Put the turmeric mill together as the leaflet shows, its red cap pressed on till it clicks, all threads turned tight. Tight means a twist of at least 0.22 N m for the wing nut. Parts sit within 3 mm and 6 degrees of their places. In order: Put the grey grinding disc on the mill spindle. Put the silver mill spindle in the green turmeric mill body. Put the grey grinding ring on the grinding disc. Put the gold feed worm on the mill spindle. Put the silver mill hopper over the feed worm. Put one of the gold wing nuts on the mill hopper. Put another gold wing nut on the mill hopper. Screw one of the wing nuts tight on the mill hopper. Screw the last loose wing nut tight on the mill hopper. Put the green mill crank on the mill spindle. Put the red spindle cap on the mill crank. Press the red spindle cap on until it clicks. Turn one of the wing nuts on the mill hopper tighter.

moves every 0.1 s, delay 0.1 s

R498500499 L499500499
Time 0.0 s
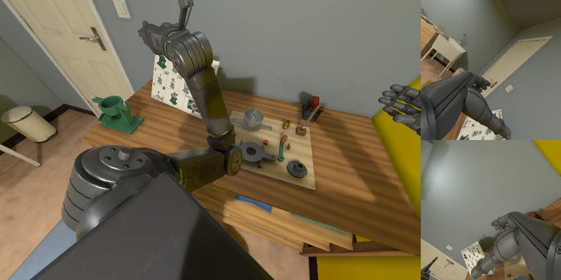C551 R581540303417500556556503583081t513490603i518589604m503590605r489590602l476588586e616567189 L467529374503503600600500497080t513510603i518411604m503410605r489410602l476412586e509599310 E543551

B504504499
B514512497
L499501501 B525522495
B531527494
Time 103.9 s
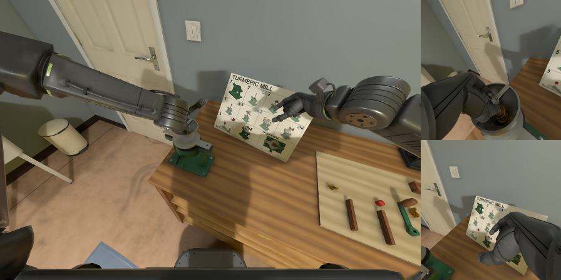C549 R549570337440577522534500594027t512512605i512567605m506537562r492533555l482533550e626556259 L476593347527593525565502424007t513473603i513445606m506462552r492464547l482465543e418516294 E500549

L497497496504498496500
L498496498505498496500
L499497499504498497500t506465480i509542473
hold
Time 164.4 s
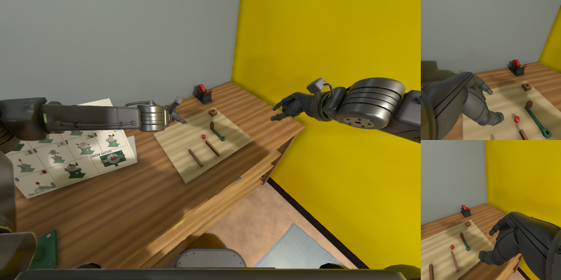C549 R549570338440576523535499594023t512515604i512564605m505536562r491534555l482532550e627541257 L472598364550577540562499422027t512488605i513433605m505463563r492466556l482467550e401544294 E500549

L539542536501485500500e566529533
L539541535501485500500
L537539534501485501500
L532534529500487501500
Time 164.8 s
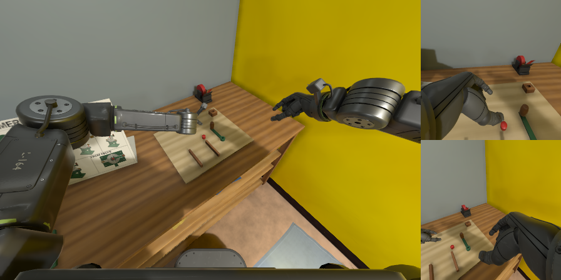C549 R549570338440576523535499594023t512515604i512564605m505536562r491534555l482532550e626541257 L486614378543577548575499434027t512488605i513433605m505463563r492466556l482467550e424554307 E500549

L526527523500489500500
L516516513
L507507505501497500500
hold
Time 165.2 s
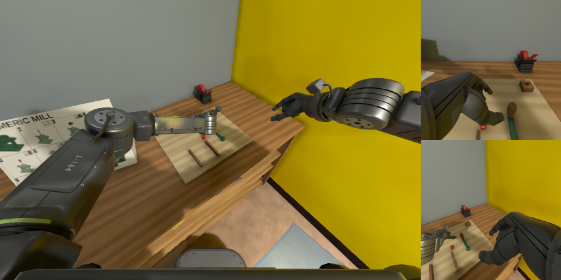C549 R549570338440576523535499594023t512515604i512564605m505536562r491534555l482532550e626541257 L495624387536577553583499445027t512488605i513433605m505463563r492466556l482467550e442564309 E500549

hold
hold
hold
hold
L501499500
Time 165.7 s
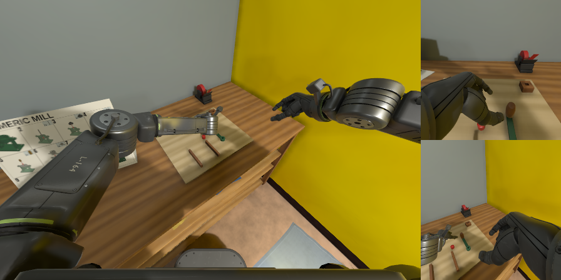C549 R549570338440576523535499594023t512515604i512564605m505536562r491534555l482532550e626541257 L495625388535577554584500446027t512488605i513433605m505463563r492466556l482467550e443565310 E500549

L502498500
hold
L501499499
hold
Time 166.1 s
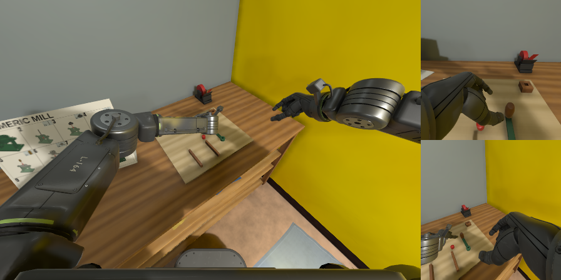C549 R549570338440576523535499594023t512515604i512564605m505536562r491534555l482532550e626541257 L495625388535577554584500446027t512488605i513433605m505463563r492466556l482467550e443565310 E500549

hold
L506510506
L510520513e525524496
L513525516
L512524515
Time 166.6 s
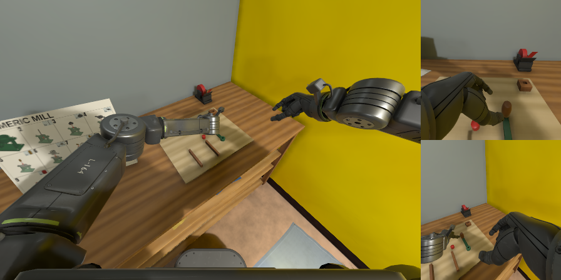C549 R549570338440576523535499594023t512515604i512564605m505536562r491534555l482532550e626541257 L497629392535577554584500446027t512488605i513433605m505463563r492466556l482467550e447568309 E500549

L511521513
L509518511e536523488
L506513507e529520489
L503508503e520514491
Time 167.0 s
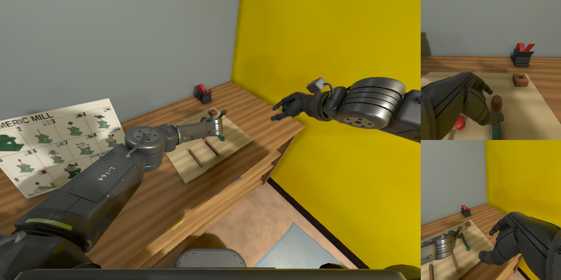C549 R549570338440576523535499594023t512515604i512564605m505536562r491534555l482532550e626541257 L501636397535577554584500446027t512488605i513433605m505463563r492466556l482467550e458576307 E500549

Le512508495
L501500498
hold
Lt501496500i500503500
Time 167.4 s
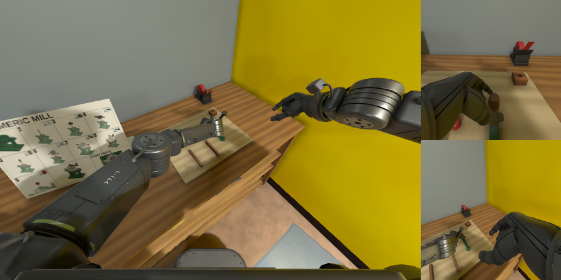C549 R549570338440576523535499594023t512515604i512564605m505536562r491534555l482532550e626541257 L501638398535577554584500446027t512488605i513433605m505463563r492466556l482467550e462579305 E500549

Lt501494500i500505500
Li500505500
Lt500495500i500505500
Lt500495500i500505500
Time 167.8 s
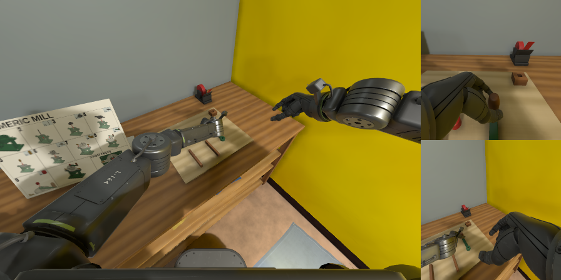C549 R549570338440576523535499594023t512515604i512564605m505536562r491534555l482532550e626541257 L501638398535577554584500446019t513483605i513438605m505463563r492466556l482467550e462579305 E500549

Lt500495500i500505500
Lt500495500i500505500
Lt500495500i500505500
Lt500495500i500505500
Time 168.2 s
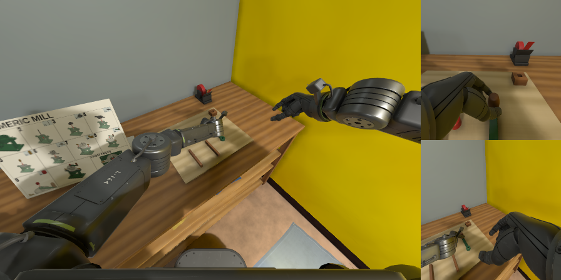C549 R549570338440576523535499594023t512515604i512564605m505536562r491534555l482532550e626541257 L501638398535577554584500446012t513478605i513443605m505463563r492466556l482467550e462579305 E500549

Lt500496499i500505499
Lt501486496i502514496m500500498r500500498l500500498
L500499498t502477491i504522491m500500497
Lt502474490i504524490r500500497
Lt502474489i504525489m500500497l501500498
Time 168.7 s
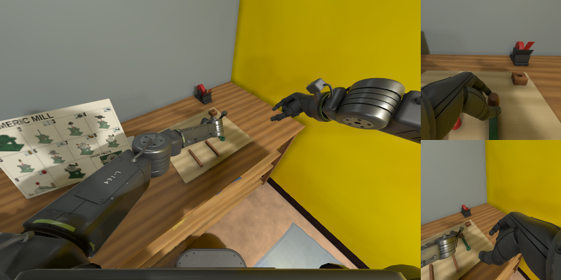C549 R549570338440576523535499594023t512515604i512564605m505536562r491534555l482532550e626541257 L501638398535577554584500446008t513476605i513445605m505463561r492466555l482467549e462579305 E500549

Lt502475490m500500497r500500498
Li501526489r500500498l501500498
Lt504476490i503525489m500500497r500500498l500500498
hold
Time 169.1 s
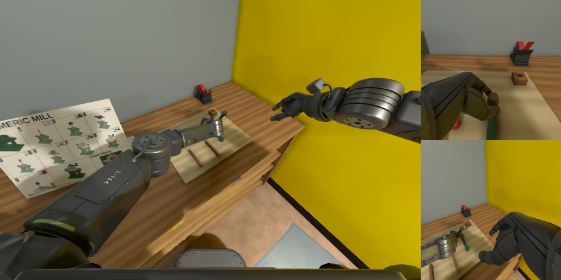C549 R549570338440576523535499594023t512515604i512564605m505536562r491534555l482532550e626541257 L501638398535577554584500446007t512475604i513446605m505463557r492466552l483467547e462579305 E500549

Lt504475490m500500497r500500498l500500498
hold
hold
Li503526489m500499498r500499498l500499499
hold
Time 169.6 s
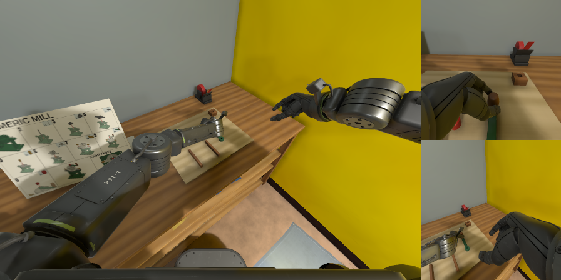C549 R549570338440576523535499594023t512515604i512564605m505536562r491534555l482532550e626541257 L501638398535577554584500446007t513474604i514445606m505463554r492466550l482467544e462579305 E500549

L500498496
hold
Lt505475490i505525489r499499499l500499499
hold
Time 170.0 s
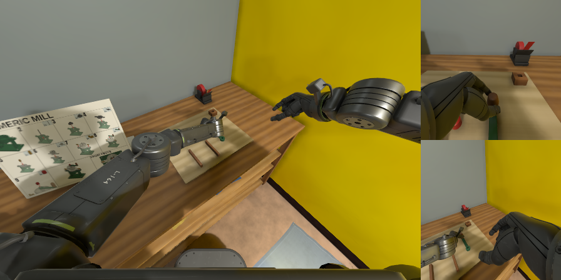C549 R549570338440576523535499594023t512515604i512564605m505536562r491534555l482532550e626541257 L501638398535577554584500446008t513475604i513445605m506462552r492465548l482466544e462579305 E500549

hold
L500488497
L499478496e486494504
L494470492500502500500t502475490r500499499e470491507
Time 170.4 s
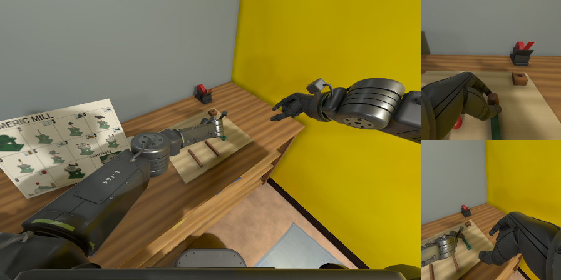C549 R549570338440576523535499594023t512515604i512564605m505536562r491534555l482532550e626541257 L501637397535577554584500446008t514475604i513446605m506462552r491465547l482465543e461579305 E500549

L488467485500504500500e458489508
L480464477500507500500e443483506
L473461469500509500500e433479501
L469459464500511500500e431477496
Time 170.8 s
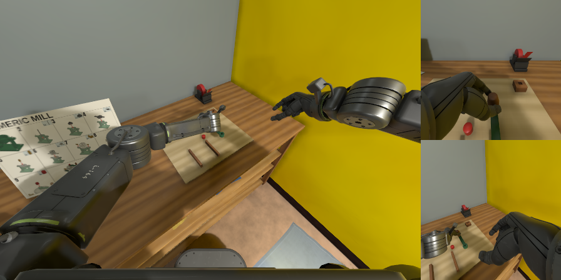C549 R549570338439576523535500594023t512515604i512564605m505536562r491534555l482532550e626541257 L498626393537577553582500442008t514475604i513446605m506462552r491464547l482465543e446574308 E500549

L468458462500511500500e434471491
L468458462500512500500e440470487
L468458462499512500500
L468459463499512500500
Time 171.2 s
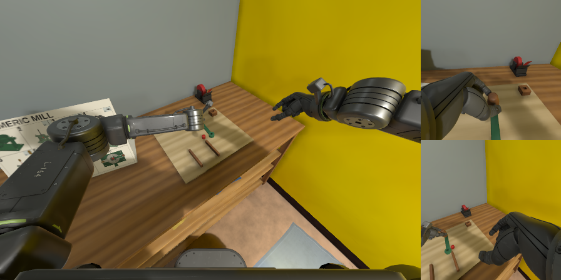C549 R549570338440576523535499594023t512515604i512564605m505536562r491534555l482532550e627541257 L487611380544576548573501432008t514475604i513446605m506462552r491464547l482465543e422564305 E500549

L469459463499511500500
L469459463499511500500t501475490e451475469
L469458462499512500500
L469458462500512500500
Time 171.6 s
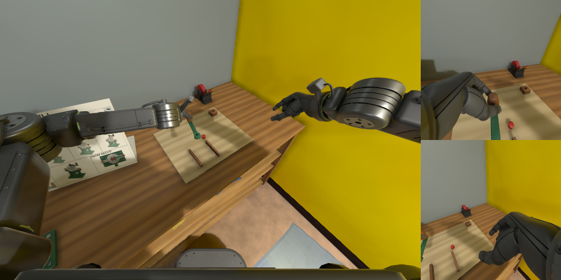C549 R549570338439576523535500594023t512515604i512564605m505536562r491534555l482532550e627541257 L476597367550576541563500423008t514475604i513446605m506462552r491464547l482465543e403556295 E500549

L468458463500512500500
L468458463500512500500
L469458463499512500500
L469458463499511500500
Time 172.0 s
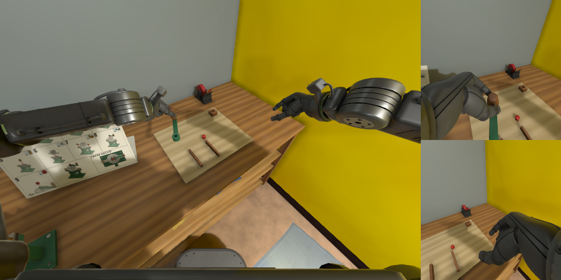C549 R549570338439576523535500594023t512515604i512564605m505536562r491534555l482532550e627541257 L464582354555576534552501414008t512475604i513446605m506462552r491464547l482465543e387549280 E500549

L470459464500511500500
L474463468500510500500
L478469473500509500500
L487480483
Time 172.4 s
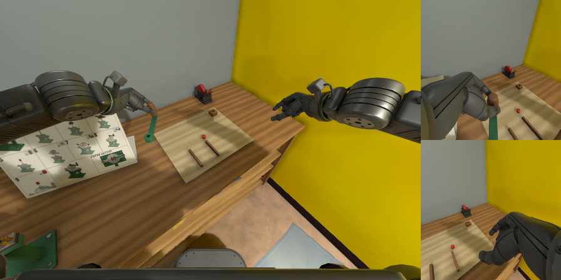C549 R549570339439576523535499594023t512515604i512564605m505536562r491534555l482532550e627541257 L453568341559577526540501408008t512475604i513446605m506462552r491464547l482465543e378546262 E500549

hold
hold
hold
hold
